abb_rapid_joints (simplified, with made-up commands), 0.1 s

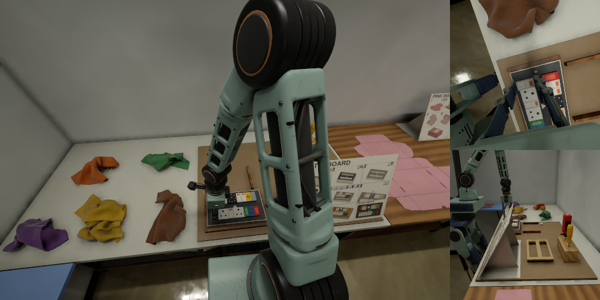R joints -10 29 17 141 -24 10 -43, 297 153 105, 0 8 -100, 100 3 0, 43. Torso joints 423. Base. Camera 0 129 780, 69 -5 -73, -8 -100 0
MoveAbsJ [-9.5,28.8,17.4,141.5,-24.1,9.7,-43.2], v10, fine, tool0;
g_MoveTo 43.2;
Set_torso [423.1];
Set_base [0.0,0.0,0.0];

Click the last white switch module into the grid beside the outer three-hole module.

MoveAbsJ [-9.3,28.7,17.6,141.4,-24.1,9.9,-43.3], v10, fine, tool0;
g_MoveTo 34.4;
Set_base [-0.1,0.1,0.0];
